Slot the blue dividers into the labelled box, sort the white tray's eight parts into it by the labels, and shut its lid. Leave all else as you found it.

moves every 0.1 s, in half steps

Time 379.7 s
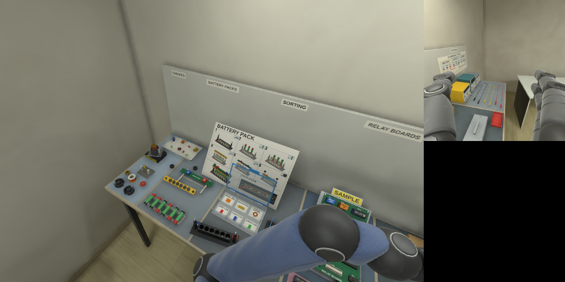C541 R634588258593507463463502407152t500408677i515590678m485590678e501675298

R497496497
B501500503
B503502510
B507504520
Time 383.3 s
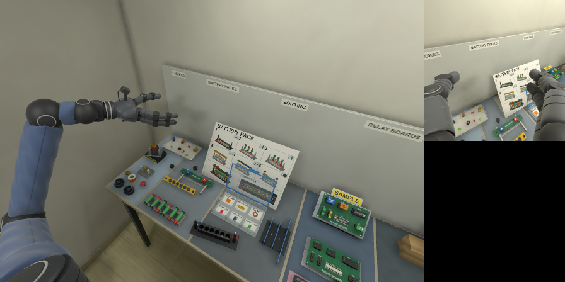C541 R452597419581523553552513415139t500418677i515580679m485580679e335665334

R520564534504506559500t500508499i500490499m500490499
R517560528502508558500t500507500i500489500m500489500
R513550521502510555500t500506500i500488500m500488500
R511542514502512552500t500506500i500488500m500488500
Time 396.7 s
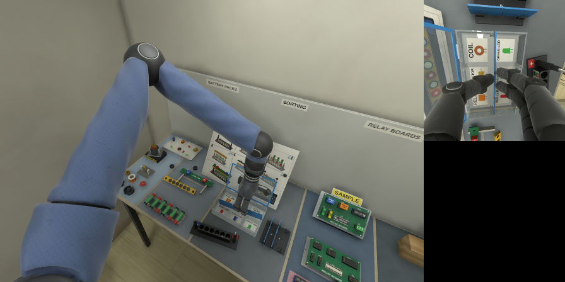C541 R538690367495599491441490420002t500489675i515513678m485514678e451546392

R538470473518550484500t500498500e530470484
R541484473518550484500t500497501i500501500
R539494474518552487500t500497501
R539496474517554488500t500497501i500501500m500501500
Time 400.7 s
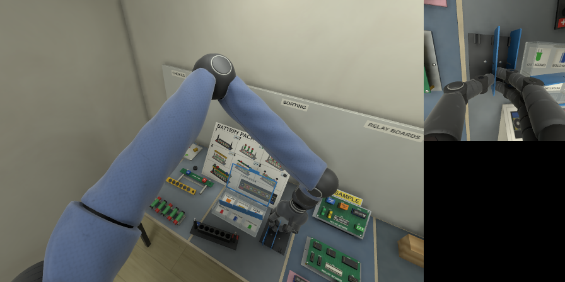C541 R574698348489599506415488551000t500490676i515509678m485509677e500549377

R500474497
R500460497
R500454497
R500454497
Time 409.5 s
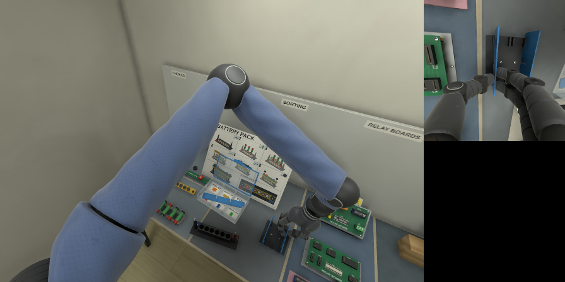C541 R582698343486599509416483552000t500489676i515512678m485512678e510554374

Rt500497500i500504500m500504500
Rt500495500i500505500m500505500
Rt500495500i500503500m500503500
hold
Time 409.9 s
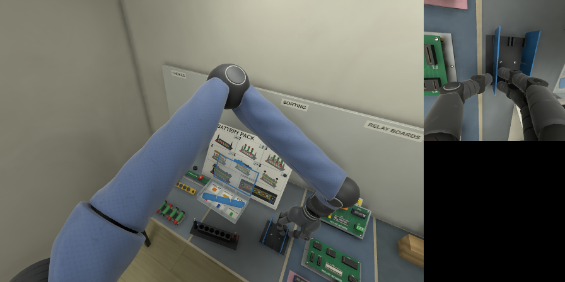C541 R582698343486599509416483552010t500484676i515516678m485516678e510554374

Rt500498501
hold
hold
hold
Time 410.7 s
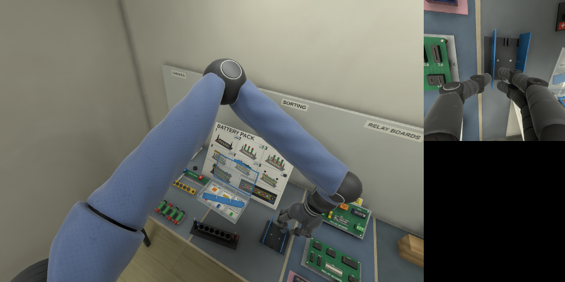C541 R581691343487599508417484553011t500482677i515516678m485516678e507551374

R470446499493510493500
R458454500489514486500
R452464503487516485500
R455472503489514486500
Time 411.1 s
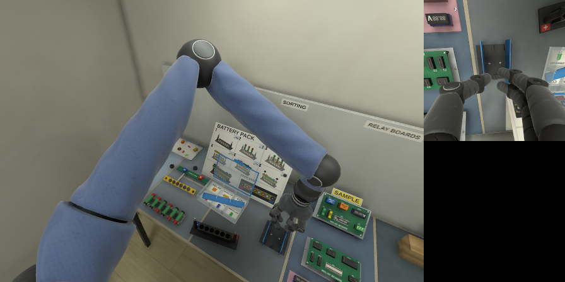C541 R573683344496600503421495561011t500482677i515516678m485516678e491541379

R470482499491510492500
R487492499496504496500
hold
hold
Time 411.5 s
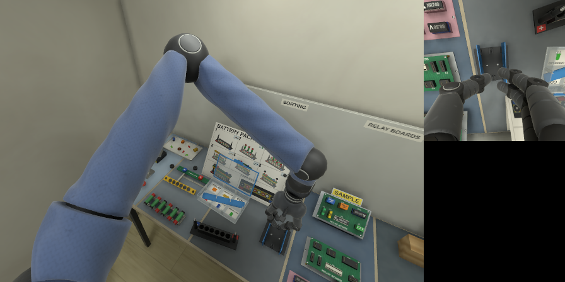C541 R570681344500600500423500564011t500483677i515516678m485516678e483538381

hold
R499496496t500496501i500504501m500504501
Rt500478506i500522506m500521506
Rt500452507i500542506m500542506
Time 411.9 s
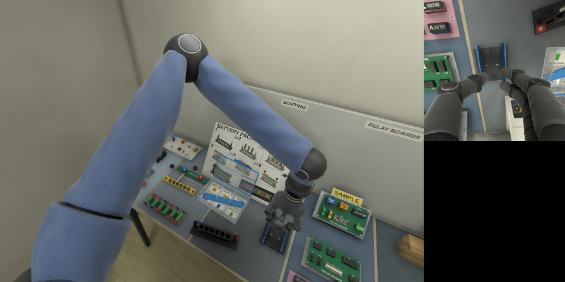C541 R569681344500600500423500564037t500469681i515529682m485529682e482538381

Rt500438500i500560500m500560500
Rt500449493i500549495m500549495
Ri500534493m500534493
Rt500487495
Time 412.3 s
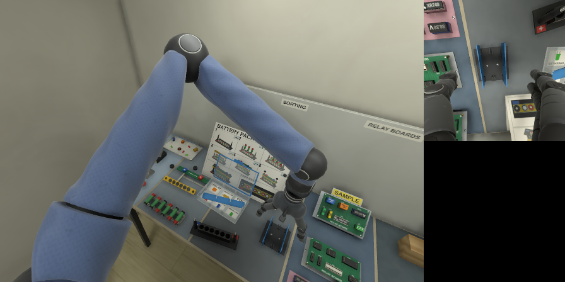C541 R569681344500600500423500564152t500411677i515586679m485586679e482538381

hold
hold
Rt500499500
R492496506500502500500t500509500i500492500m500492500
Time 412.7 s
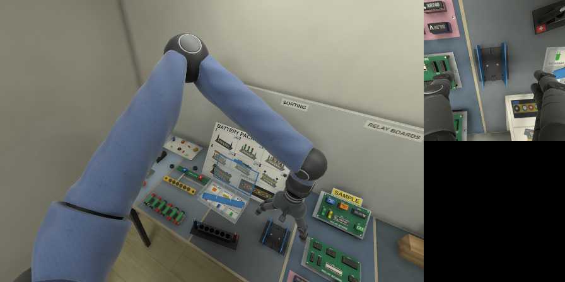C541 R569681344500600500423500564152t500407676i515590678m485590678e482538381

R473496519499506501500t500513501i500488500m500488500
R461496529500508503500t500512500i500489500m500489500e476482499
R457496533501510501500t500509500i500489500m500490500e473480499
R457498533500510503500t500507500i500489500m500489500e473484502
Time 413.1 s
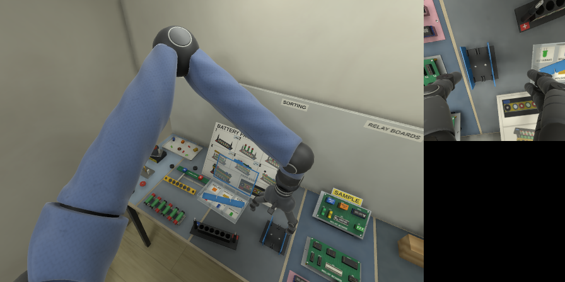C541 R561681351499600500428499569128t500423677i515574679m485574679e476534381

R457498533500512503500t500506500i500489500m500489500
R458498534500514503500t500506500i500489500m500489500
R457498536500514503500t500507500i500489500m500489500
R457498533500514503500t500507500i500489500m500489500
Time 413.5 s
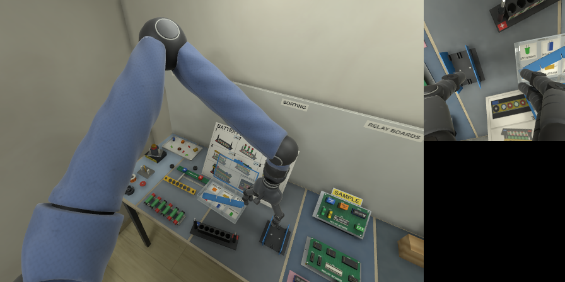C541 R551681359497600499435498576106t500431677i515560678m485560678e469530381

R455496532500514503500t500508500i500489500m500489500
R455496532500514506500t500509500i500489500m500489500
R457496533500514506500t500509499i500488495m500489495
R457498533500516503500t500509499i500488489m500488490
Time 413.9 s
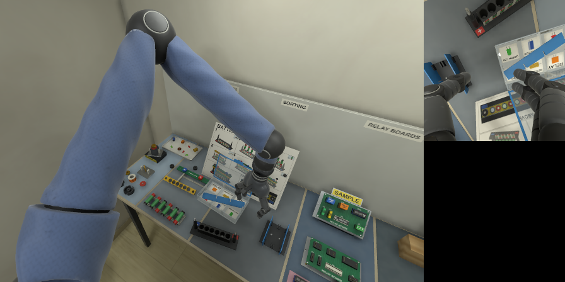C541 R542681366494600500444497583081t500442677i515545676m485546676e462526380

R455498534500516503500t500509500i500487484m500487484
R455498534499516504500t500509499i500489487m500488487
R458496534499516504500t500512492i500490493m500489492
R457496533500514503500t500512487i500490497m500490497
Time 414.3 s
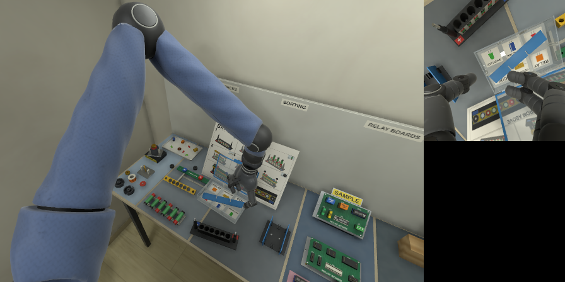C541 R533681373492600499453497588056t500453674i515532661m485532661e456523379

R457498533500514503500t500512484i500494499m500494499
R457500533500512503500t500511489i500496499m500496499
R457504533500512506500t500509495i500498500
R459514530499512504500t500507499
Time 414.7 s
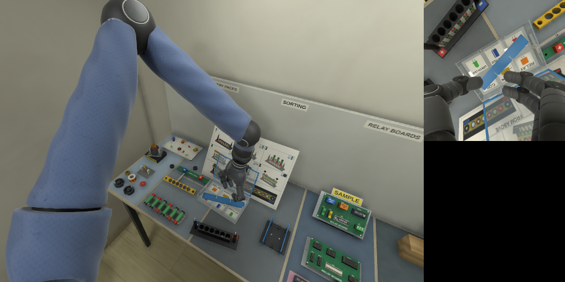C541 R522682382489599500464496593034t500469659i515525660m485525660e451520378

R465526527500512503500t500505500m500499500
R472534520501510501500t500498501i500498500m500498500
R485536510501506501500t500502500i500499500m500499500
R494526503499504501500i500500499
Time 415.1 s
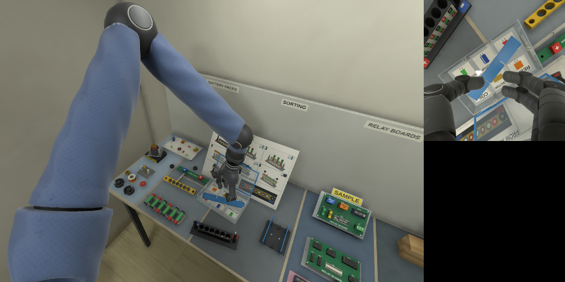C541 R517689386488599500469496595031t500471659i515524660m485524660e451523380

R499510499i500501500
hold
R499496496503500500500t500501500
hold
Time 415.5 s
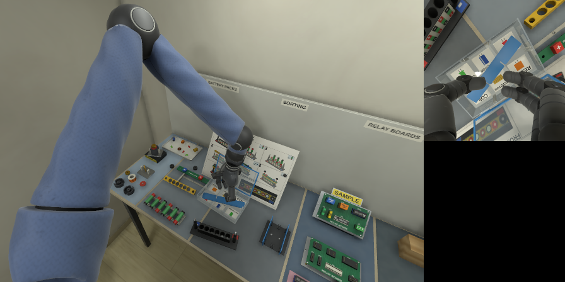C541 R517691386488599500470496595028t500474659i515524660m485524660e452524381

hold
R491514494499504499500t500498500i500502500m500503500
R482532490499506496500
R483534492499504496500i500502500
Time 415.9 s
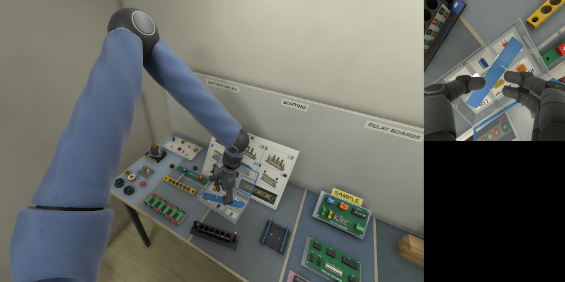C541 R515696385489599500473497596031t500472659i515526660m485526660e452526382

R490528493500502497500
R496526493
R500524494
R500524497
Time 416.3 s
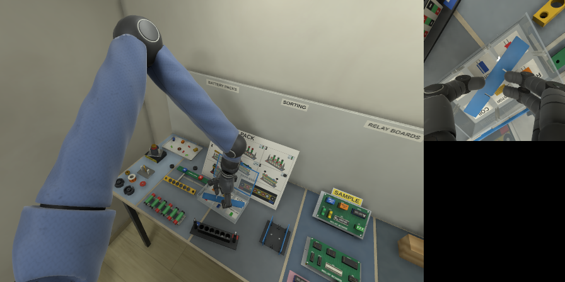C541 R514702385490599500473497596032t500472659i515527660m485527660e453530384

R500522497
R500512497
hold
hold
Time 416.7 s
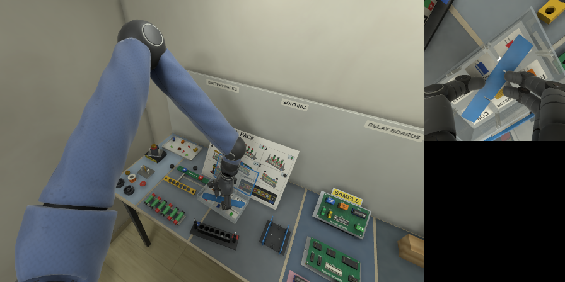C541 R514705385490600500473497596032t500472659i515527660m485527660e454532385

hold
R501502499
R500506500
R499508499
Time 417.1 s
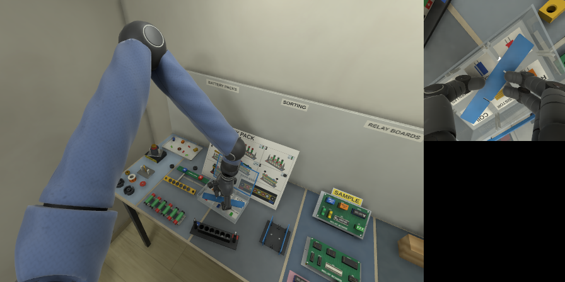C541 R514706385490600500473497596032t500472659i515527660m485527660e454533385

R500506497
R500504497
hold
hold
R500500497500500500500t500504501i500495500
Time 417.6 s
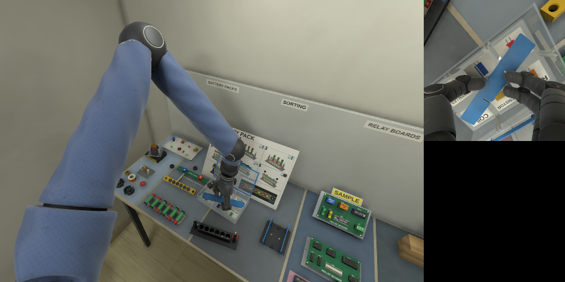C541 R514706385490600500473498596032t500473657i515527660m485527660e455533386

R500498497
R500498500499500501500t500504501i500495500
Rt500502501i500495500
R500498497500500500500t500502501i500495500
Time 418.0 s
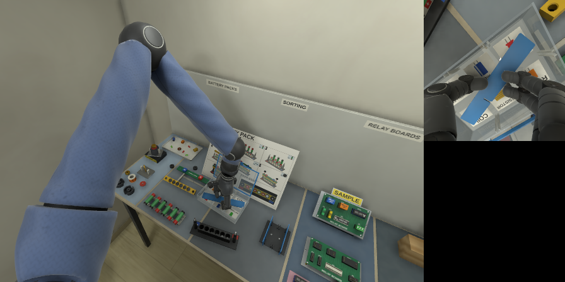C541 R514706385490600499473499596024t500478658i515521660m485527660e454533386

Rt500497501i500495500
Ri500495500
Ri500495500
Ri500495500
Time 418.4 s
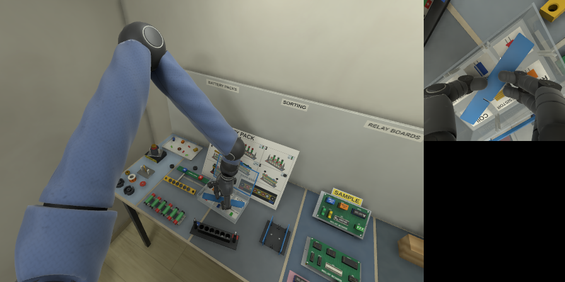C541 R514706385491600499473499596022t500476658i515515660m485527660e454533386

Rt500498501i500495500
Ri500495500
Ri500495500
Rt500501500i500499499m500499500
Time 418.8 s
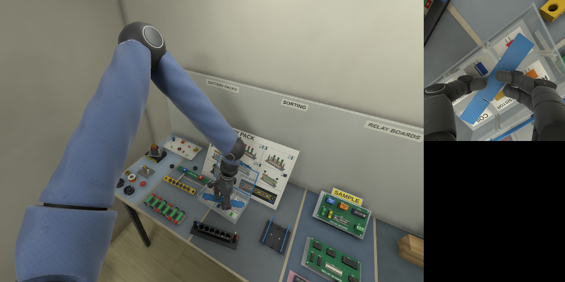C541 R514706385490600499473499596020t500476658i515510660m485527660e454533386

Rt500504500i500499499m500497500
Rt500504499i500499498m500496499
Rt500504499
R500496497i500498499m500497499
